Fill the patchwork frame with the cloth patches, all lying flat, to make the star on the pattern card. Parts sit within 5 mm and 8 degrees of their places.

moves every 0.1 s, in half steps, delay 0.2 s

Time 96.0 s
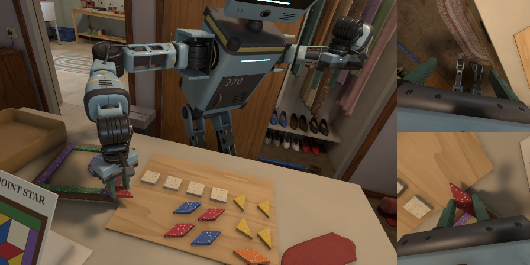C532 R452633368501600499433500425035e428556438 L629567462500600500415500447110e679543511

R416502550500560500500
R414506550500560500500
R422508544500556500500
R435512539500548500500e487506539
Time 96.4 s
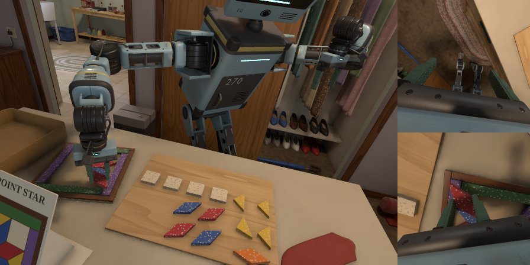C532 R433633379501600499407500463035e421558452 L629567462500600500415500447110e679543511

R450516530500538502500e490512531
R464516519500526502500e496504520
R481510511500514500500e497500508
R492506505
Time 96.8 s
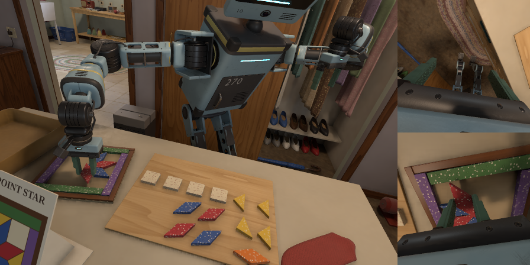C532 R421636386500600498400500496035e418559461 L629567462500600500415500447110e679543511

hold
hold
hold
R500504500502502500500
R500510500502502498500
